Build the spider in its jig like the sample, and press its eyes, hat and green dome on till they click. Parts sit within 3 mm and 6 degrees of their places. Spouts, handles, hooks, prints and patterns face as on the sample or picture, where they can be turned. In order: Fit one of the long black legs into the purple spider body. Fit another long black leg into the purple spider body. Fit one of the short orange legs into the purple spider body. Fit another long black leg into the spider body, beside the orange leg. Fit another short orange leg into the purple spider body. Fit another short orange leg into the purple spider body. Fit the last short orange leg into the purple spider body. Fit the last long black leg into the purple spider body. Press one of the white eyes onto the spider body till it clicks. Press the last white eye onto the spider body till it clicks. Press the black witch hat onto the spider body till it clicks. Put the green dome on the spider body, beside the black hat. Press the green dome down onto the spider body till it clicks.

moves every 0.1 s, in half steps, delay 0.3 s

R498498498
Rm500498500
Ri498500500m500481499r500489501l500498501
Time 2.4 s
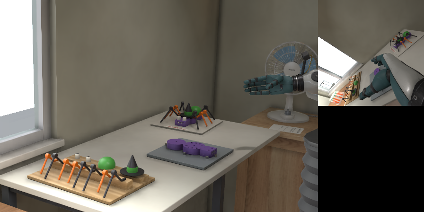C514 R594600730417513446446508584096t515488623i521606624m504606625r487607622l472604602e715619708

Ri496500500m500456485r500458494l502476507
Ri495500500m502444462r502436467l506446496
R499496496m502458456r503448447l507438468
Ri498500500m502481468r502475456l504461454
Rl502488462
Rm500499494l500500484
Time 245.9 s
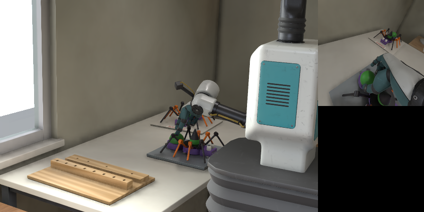C514 R522647734458591500501500600038t515511625i515586626m506544573r490541565l479539559e609624666

Rr500500501
Rt500496500i500503500
R500498498t500497500
hold
hold
R500498498
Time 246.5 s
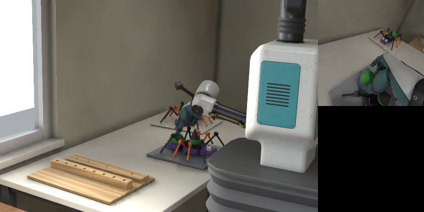C514 R522647734458591500501500600044t515506625i515588626m506544574r490540566l479539560e609624666

hold
R500500498
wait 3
R500508498501490496500i500502500
R498520498501482494500t500504500i500497500m500500499r500500499l500500499
R498528498501484494500t500502500i500497500m500499500r499500500l500501500
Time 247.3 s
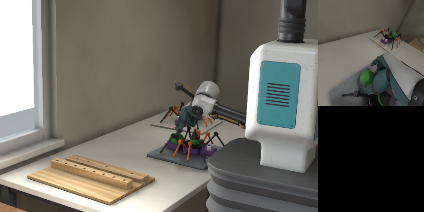C514 R522648734458591500501500600046t515505625i515589626m506544574r490540566l479539560e609624666

R500526498t500503500i500498500m500499500r500500499
R500518498t500508500i500494500m500500498r500500498l500501498
Rt500512500i500490500m500500497r500500497l501500497
Ri501490499m500500497r500500497l501500497
Rt500494500i500504500m500500502r500500502l500500501
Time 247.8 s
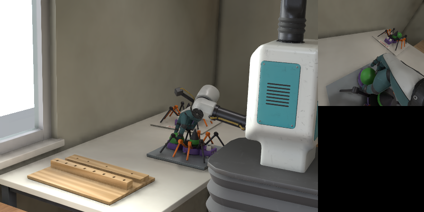C514 R522653734461592497491500600042t515507625i515587626m506543574r490540565l478539559e609625665

Rt500492499i500506499r500500502l500500502
Rt500499500i500498500r500500503l500499503
R500498498t500508499i500490499m500500499r500501501l501500500
Rt500514499i500485499m500500497r500501498l500500497
Rt501512499i501487499r500500497l501500497
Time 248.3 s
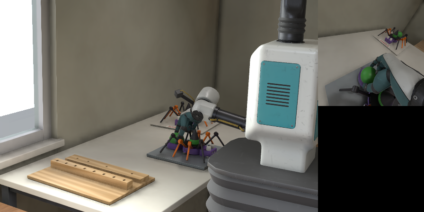C514 R522654734461592497492500600039t515510625i515585626m506543573r490540564l478540558e609625665

Rt501511499i501487499m500500497r500500497l501500497
Rm500500497r500500497l501501498
Rt500511499m500500497r500500497l500501498
Rm500500497r500500497l500500498
Rm500500497l500500498
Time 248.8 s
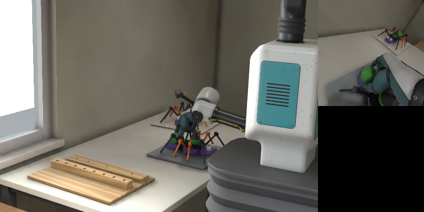C514 R522654734461592497492500600033t515514624i515580625m506543571r490540562l479539556e609625665

Rm500500497r500501497l500501498
hold
Rm500501497l500501498
hold
Rr499501499l500501499
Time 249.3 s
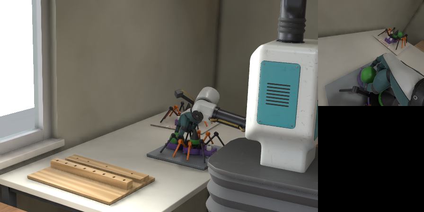C514 R522654734461592497492500600033t515514624i515580625m506543566r490540558l479540553e609625665

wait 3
R500496498
R500494498
R500492498
R499492496
R499492496
hold
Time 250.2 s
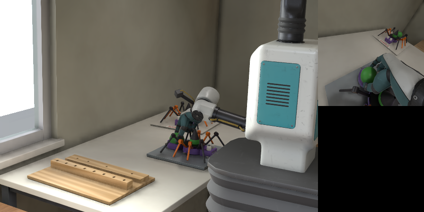C514 R522654734461592497492500600033t515514624i515580625m506544563r490542556l478542551e609625665

hold
R500492498
hold
R500492498
R500492498
hold
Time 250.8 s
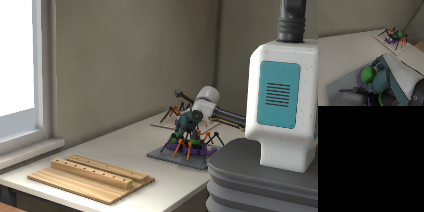C514 R522653734461592497492500600033t515514624i515580625m506544563r490542556l478542551e609625665

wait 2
R500498498
R500502498
R500502498t502512499m500501500r500501499
R500502498
hold
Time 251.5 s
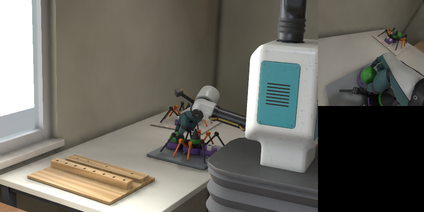C514 R522653734461592497492500600033t515513624i515580625m506544563r490542556l478542551e609625665

hold
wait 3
R502500498
hold
hold
hold
